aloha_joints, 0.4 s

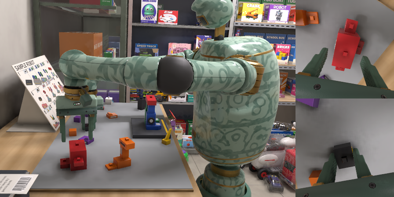R joints 92 0 -86 53 -133 106 89, 594 -5 25, 1 0 -100, -94 -33 -1, 32. L joints 107 42 -98 79 -118 106 108, 583 281 101, 0 0 -100, 97 26 0, 66. Torso joints 273. Base. Camera 436 1020 416, -7 -97 -25, -100 6 5
[1.874, 0.730, -1.714, 1.374, -2.055, 1.854, 1.877, 0.60, 1.603, 0.006, -1.499, 0.919, -2.324, 1.856, 1.558, 0.29, 0.273, 0.000, 0.000, 0.000]

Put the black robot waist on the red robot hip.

[1.874, 0.731, -1.714, 1.375, -2.055, 1.854, 1.878, 0.60, 1.621, 0.025, -1.499, 0.966, -2.320, 1.880, 1.575, 0.00, 0.273, 0.000, 0.000, 0.000]
